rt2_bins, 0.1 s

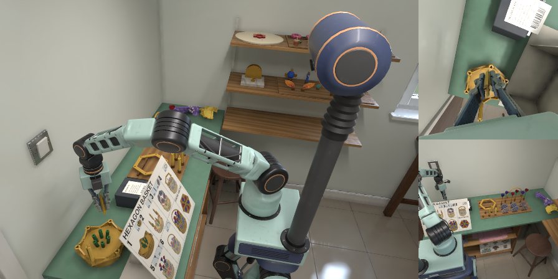R 614 41 158, -1 -1 -100, -83 -56 2, 14. Base. Camera 141 705 970, 10 -83 -55, -99 -15 6

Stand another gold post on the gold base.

0 136 147 128 128 128 129 255 128 128 128
